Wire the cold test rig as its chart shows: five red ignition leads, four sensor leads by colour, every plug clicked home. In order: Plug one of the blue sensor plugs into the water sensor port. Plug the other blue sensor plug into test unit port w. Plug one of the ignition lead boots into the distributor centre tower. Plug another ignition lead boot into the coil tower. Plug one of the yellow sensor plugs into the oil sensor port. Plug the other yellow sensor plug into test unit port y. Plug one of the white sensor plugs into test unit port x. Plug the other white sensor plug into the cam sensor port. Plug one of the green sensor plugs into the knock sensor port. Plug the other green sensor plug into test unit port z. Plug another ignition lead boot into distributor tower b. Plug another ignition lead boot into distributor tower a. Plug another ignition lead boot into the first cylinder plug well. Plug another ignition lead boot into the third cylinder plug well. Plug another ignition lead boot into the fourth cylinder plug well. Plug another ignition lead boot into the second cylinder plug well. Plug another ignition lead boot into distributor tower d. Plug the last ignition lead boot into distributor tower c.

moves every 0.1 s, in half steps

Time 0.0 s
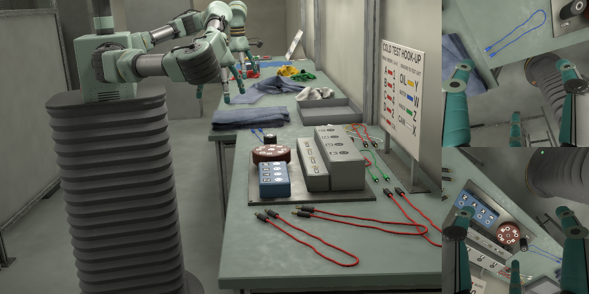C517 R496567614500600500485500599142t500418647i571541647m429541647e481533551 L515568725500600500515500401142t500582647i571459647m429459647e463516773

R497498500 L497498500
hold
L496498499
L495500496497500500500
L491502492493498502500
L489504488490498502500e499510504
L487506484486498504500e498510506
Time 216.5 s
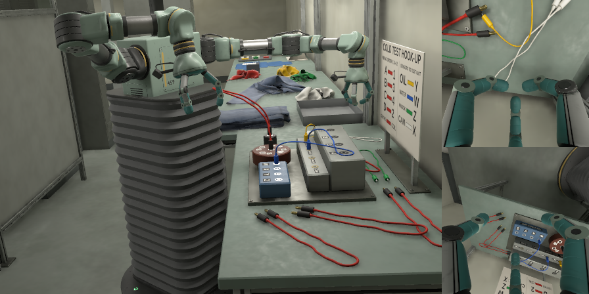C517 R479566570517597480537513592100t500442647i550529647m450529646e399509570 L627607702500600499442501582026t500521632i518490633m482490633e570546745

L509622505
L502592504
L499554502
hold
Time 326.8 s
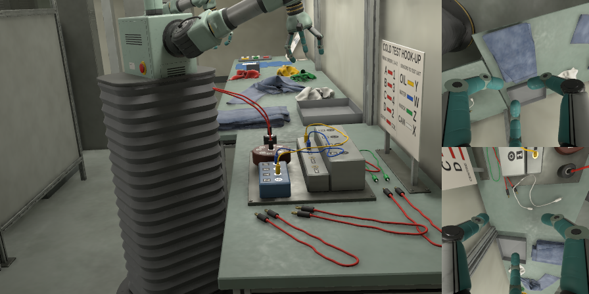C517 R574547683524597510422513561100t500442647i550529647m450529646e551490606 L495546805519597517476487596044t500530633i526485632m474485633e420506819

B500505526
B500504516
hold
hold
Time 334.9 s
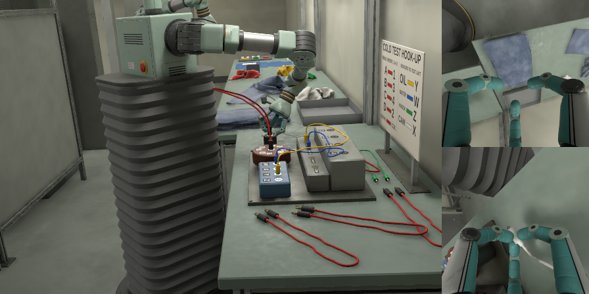C517 R536624695445581480576559529009t500488629i512505632m488505632e564538649 L487546809518597518472487595044t500530633i526485632m474485633e412506820

R500412497514488496500
R497386497521478494500i485497490m515496490
R497374497532466490500t500502500
R495378496536458489500
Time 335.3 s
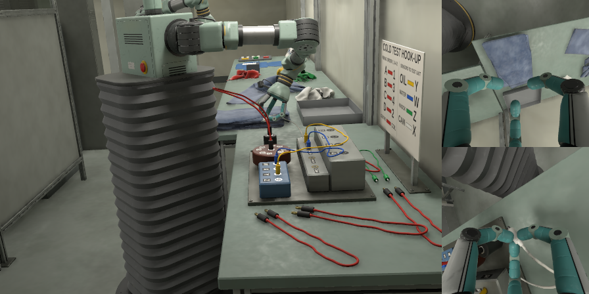C517 R536610695449585483574553541009t500488629i512505632m488505632e565527643 L487546809518597518472487595044t500530633i526485632m474485633e412506820

R495392496540454487500
R495406496541450485500
R497422497541448482500m515497490
R497434497540446481500
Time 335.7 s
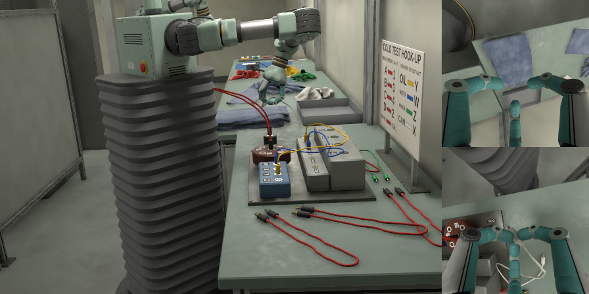C517 R536593695462592492561531573009t500488630i512505632m488505632e565519633 L487546809518597518472487595044t500530633i526485632m474485633e412506820

R495446496537444479500t500501500
R495456496535444477500
R495468496533442476500m515497489
R495476496532442475500i484497489
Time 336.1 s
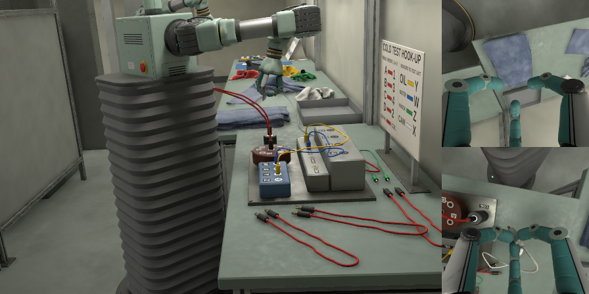C517 R536587695473596500540511591009t500488630i512505632m488505632e564516627 L487546809518597518472487595044t500530633i526485632m474485633e412506820

R495484496530442473500
R495492496529442472500t500501501
R495502496527442471500t500500501
R497510497523442470500
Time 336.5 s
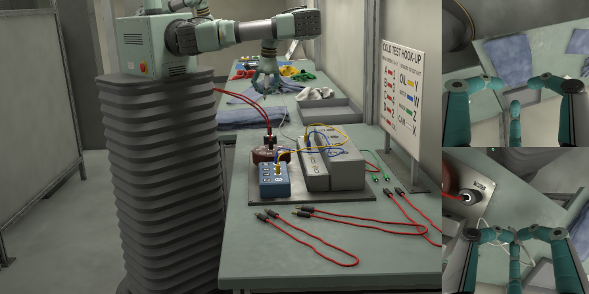C517 R536586695488599511504489599009t500488630i512505632m488505632e563518622 L487546809518597518472487595044t500530633i526485632m474485633e412506820

R497516497519452474500m516497489
R497518497512464479500
R497514497508480488500
R497506497504490493500
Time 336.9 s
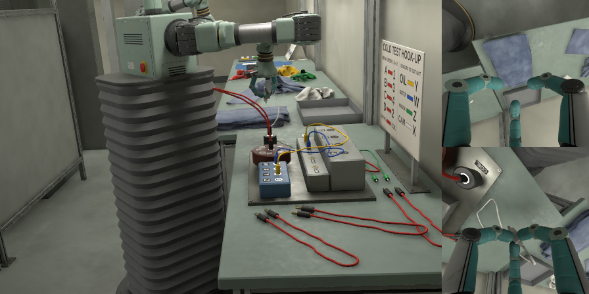C517 R536589695496599517483483597010t500488630i512505632m488505632e563522620 L487546809518597518472487595044t500530633i526485632m474485633e412506820

hold
R498498499t500500501
hold
hold
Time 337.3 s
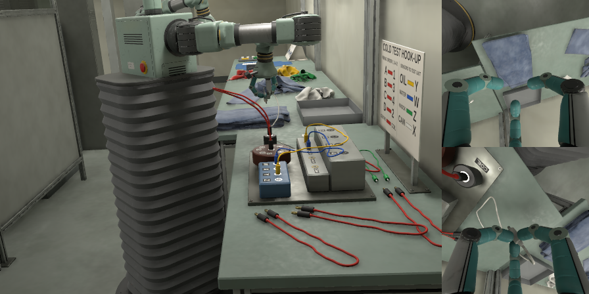C517 R536589695497598517482483597010t500488630i512505632m488505632e563523620 L487546809518597518472487595044t500530633i526485632m474485633e412506820

Ri484498489
hold
B500500498
B500500490
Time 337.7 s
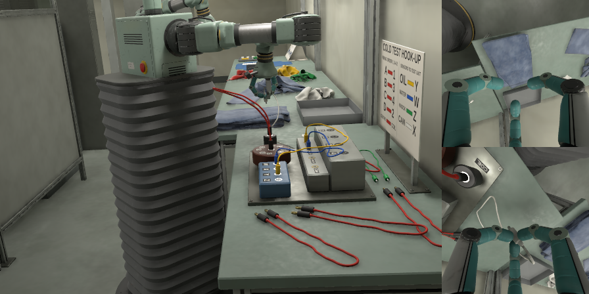C517 R536589695497599517483483597010t500488631i512505632m488505632e563523620 L488546809518597518472487595044t500530633i526485632m474485633e412506820

B500500479
B500500467
Rt500500501 B499500457
B499501447
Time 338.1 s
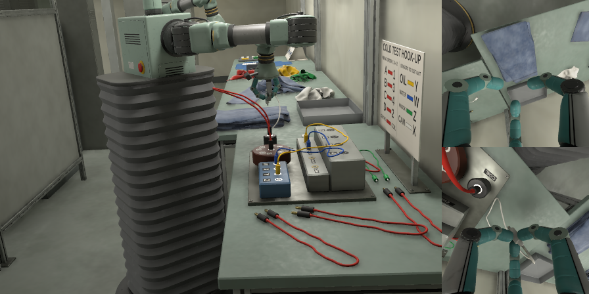C517 R537589685499599517492483598010t500488631i512505632m488505632e557523609 L500546803520597516481487597044t500530633i526485632m474485633e423506821

B499501438
Rm517498488 B500501430
B500500424
B500500419
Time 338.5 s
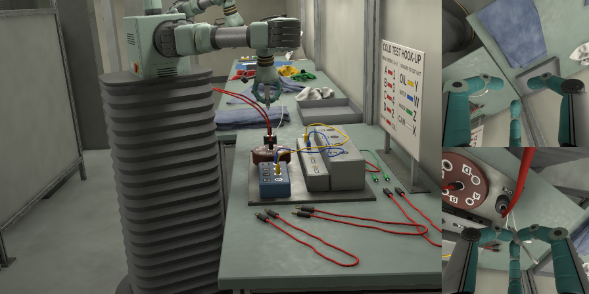C517 R536589665502599517512483598010t500487631i512506632m488506632e541523588 L523546788523597512501487599044t500530633i526485632m474485633e450506821

B499500415
B499501414
Rt500507495i486493490m514493490 B499501414
B499501416
